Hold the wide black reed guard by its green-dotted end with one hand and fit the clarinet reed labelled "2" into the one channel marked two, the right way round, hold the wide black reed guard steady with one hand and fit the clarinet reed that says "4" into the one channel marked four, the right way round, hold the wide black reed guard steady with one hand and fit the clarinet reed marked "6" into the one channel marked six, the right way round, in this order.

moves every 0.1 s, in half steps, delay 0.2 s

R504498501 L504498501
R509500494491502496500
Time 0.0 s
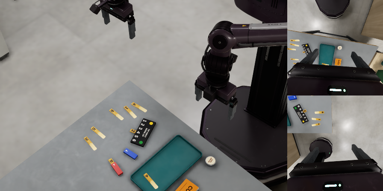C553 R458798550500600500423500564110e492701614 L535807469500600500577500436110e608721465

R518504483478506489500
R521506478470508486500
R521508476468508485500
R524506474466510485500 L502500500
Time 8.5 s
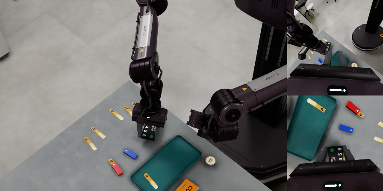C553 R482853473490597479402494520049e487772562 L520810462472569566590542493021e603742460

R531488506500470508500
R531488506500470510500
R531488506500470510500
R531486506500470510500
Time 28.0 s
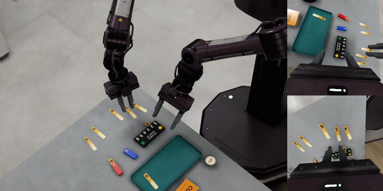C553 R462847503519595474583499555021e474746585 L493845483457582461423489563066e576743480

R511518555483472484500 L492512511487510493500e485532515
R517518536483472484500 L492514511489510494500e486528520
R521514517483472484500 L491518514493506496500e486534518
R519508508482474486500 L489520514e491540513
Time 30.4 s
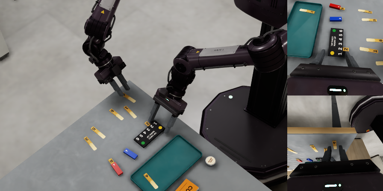C553 R458857526545582464562500578024e472753599 L489859488458579456428500570066e573762486

R502512498
hold
hold
hold
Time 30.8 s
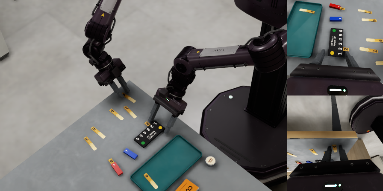C553 R458859526546582464562500579024e472755598 L489859488457579456428500570066e573762486

R502500500502500500476 L502502500500500500472
hold
hold
hold
hold
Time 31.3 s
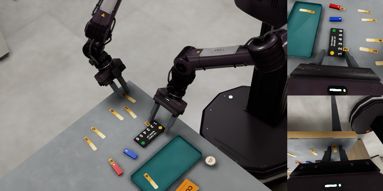C553 R458859526545582465562499579013e472754597 L489859488457579456428500570060e573762485

hold
hold
hold
R507474475500504500500 L504488499
R513448446500506500500 L504478499
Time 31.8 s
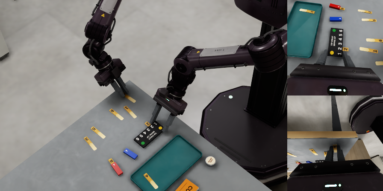C553 R458859526545582465562499579011e472754597 L489859488457579456428500570049e573762486

R520450422500506502500 L504480499
R524472413500506502500
R525490407500508500500
R524506411500510500500 L502498500
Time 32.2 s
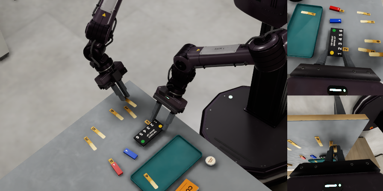C553 R461851510543582463565500576011e473752591 L490856488457579456428500570049e573760484

R524520431500508500500
R519526455
R513516478
hold
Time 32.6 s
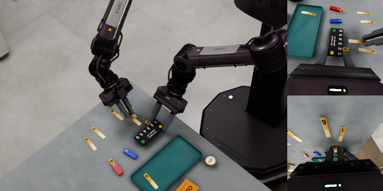C553 R465855494542582461569499572011e476757579 L489856488457579456428500570049e573760484

hold
hold
hold
R507500497
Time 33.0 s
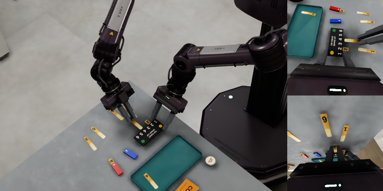C553 R466856494542582461569499572011e476758579 L489856488457579456428500570049e573760485

R512500492
R515498489
R519498488
R521500486
R522500484
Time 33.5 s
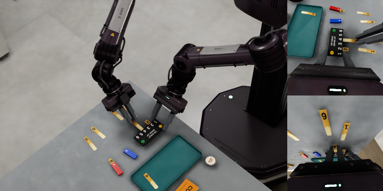C553 R468856491542582461569499572011e477758577 L489856488457579456428500570049e573760485

R522500482
R522498482
R522498484
R522498484
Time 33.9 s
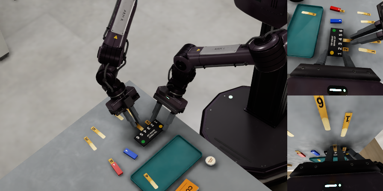C553 R472856488542582461569499572011e477759575 L490856488458579456428500569049e573760485

R519498486
R517498489
hold
hold
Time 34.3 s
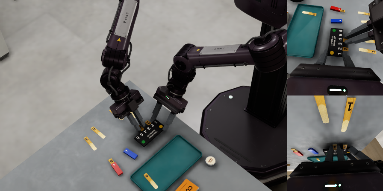C553 R475856484542582461569499572011e478759573 L490856488458579455428501569049e573760485

hold
R504498501
R502498502498500500510
R502498502500500500509
R504498501500500500500
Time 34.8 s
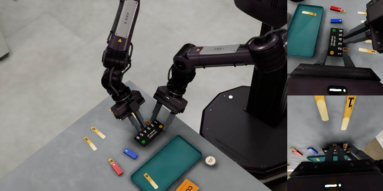C553 R475856484542582461569499572011e478759573 L490856488458579456428501569049e573760485

R504498501
hold
hold
hold
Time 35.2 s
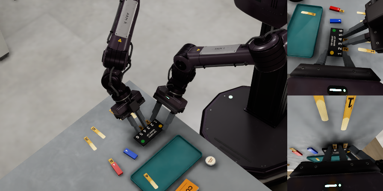C553 R475856484542582461569499572020e478759573 L489856488457579456428500570049e573760485

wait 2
R482470517
R462446535
R449450549
R444466554500498500503
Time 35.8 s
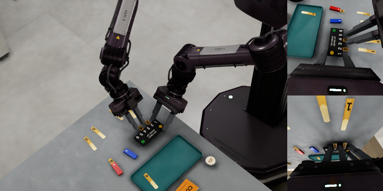C553 R471851488542582460569499572020e476755577 L489856488457579456428500570049e573760485

R440480555
R438494555
R438508553
R441518551
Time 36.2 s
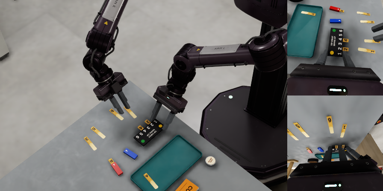C553 R457846500542582461569499573023e474752583 L489856488457579456428500570049e573760485

R457528540
R474530525
R489518512
hold
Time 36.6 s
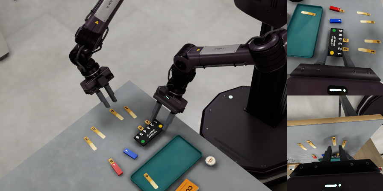C553 R446852509542582461569499573023e475756582 L489856488457579456428500570049e573760484

hold
hold
hold
R504498501
hold
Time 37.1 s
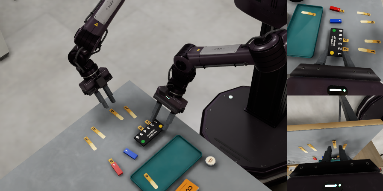C553 R446853509542582461569499573023e475757581 L489856488457579456428500570049e573760484

R506498501
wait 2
R514508493
R519520486500498502500
R517522489
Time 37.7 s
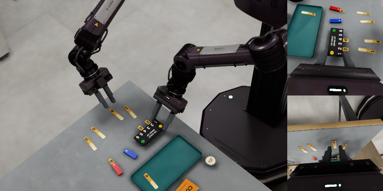C553 R447854508542582461569499573023e475757581 L489856488457579456428500570049e573760484

R507518497
R504516503
R504510503
R504504503
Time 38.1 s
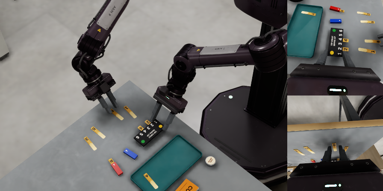C553 R448859507542582461568500573023e476761579 L489856488457579456428500570049e573760484

R504500501
hold
hold
R504500501500500500476
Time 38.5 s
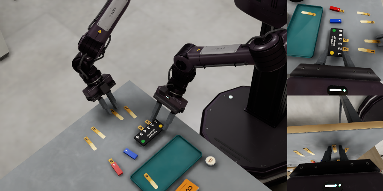C553 R448859507542582461568500573024e477761579 L489856488457579456428500570049e573760485

hold
hold
hold
hold
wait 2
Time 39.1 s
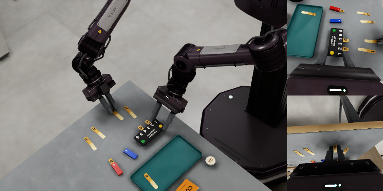C553 R448859507542582461568500573012e477761578 L489856488457579456428500570049e573760485

hold
R517468479500502500500
R532442455
R542452435502502500500
R550484425500504500500
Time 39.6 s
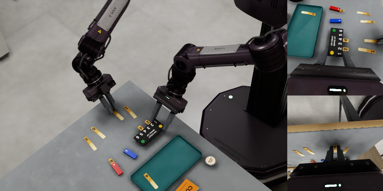C553 R450855503542582460569500573012e476757579 L489857488457579456428500570049e573760484

R545514438
R531528459500502500500
R516518481
R509504498
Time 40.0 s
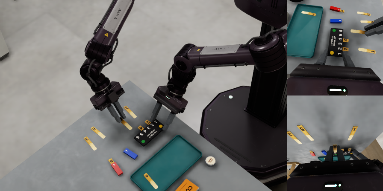C553 R459854489541582460570499571012e480760570 L490856488457579456428500570049e573760484

hold
hold
hold
hold
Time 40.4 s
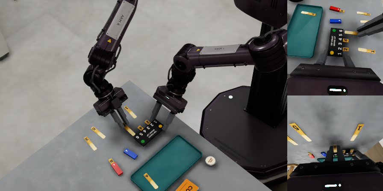C553 R460856488541582460570499571012e480761570 L489856488457579456428500570049e573760485

R507498495500496500500
R510498492500492500500
R515498489
R519498488
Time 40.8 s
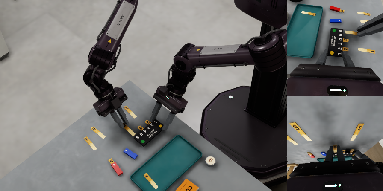C553 R460856487542582461569499573012e481761567 L489856488457579456428500570049e573760485

R521498486
R522500484
R524500484
R524498482
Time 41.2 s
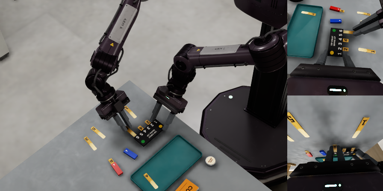C553 R463856483543582461568499574012e482762565 L489856488457579456428500570049e573760485

R524498482
R524498484
R521496488
R516496491
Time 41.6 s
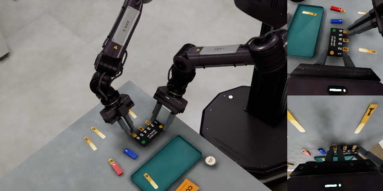C553 R467856479542582462568499573012e483762563 L490856488458579455427501569049e573760485

hold
R508498500
hold
hold
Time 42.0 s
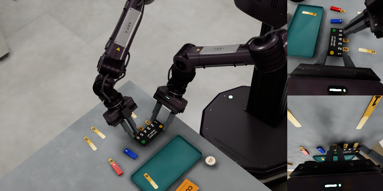C553 R469856478542582462568499573012e484762563 L490856488458579455428501569049e573760485

R504496503
R504496503498500500510
R504498503498500500509
R504498503
hold
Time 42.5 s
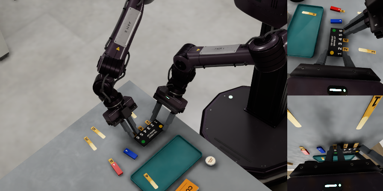C553 R469856478542582461568500573012e483762563 L490856488458579455428501569049e573760485

hold
hold
hold
hold
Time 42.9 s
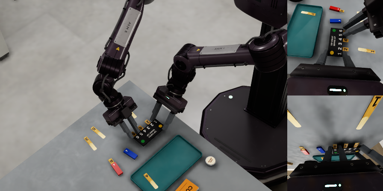C553 R469856478543582461568500573021e484762563 L489856488457579456428500570049e573760485

hold
hold
R503496505
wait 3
R492464511 L504504501
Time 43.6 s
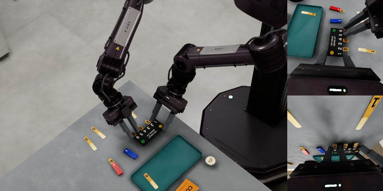C553 R469856478543582461568500573021e483762564 L489856488457579456428500570049e573760485

R481428523 L504510501
R478414526 L502512500
R481418525 L502510500
R484430517
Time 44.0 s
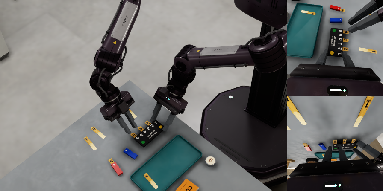C553 R465846481542582461568500573021e479753570 L489858488458579456428500570049e573761485

R491446513 L504500501500500500517
R496470507
hold
hold
